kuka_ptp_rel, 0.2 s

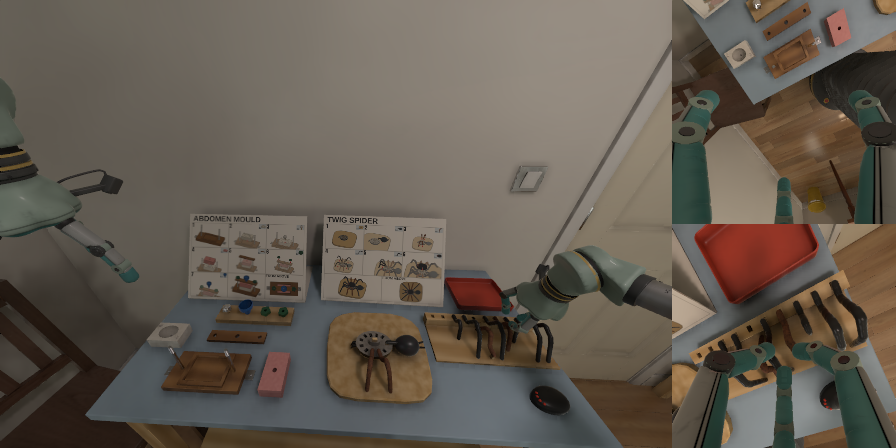R joints 85 72 -92 96 -122 80 -26, 517 -472 116, 29 0 -96, -84 -49 -25, 23, tips 0 -20 147, 17 9 146, -16 10 146. L joints 147 66 -117 106 -116 140 -105, 368 398 396, 0 0 -100, 0 -100 0, 142, tips 0 82 147, 71 -41 147, -71 -41 147. Torso joints 370. Base. Camera 116 0 630, 87 1 -50, 1 -100 0

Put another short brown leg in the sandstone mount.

R: PTP_REL {A1 -0.15, A2 -0.19, A3 -0.08, A4 -0.14, A5 -0.39, A6 0.03, A7 0.42}
R: GRIP(23.0)
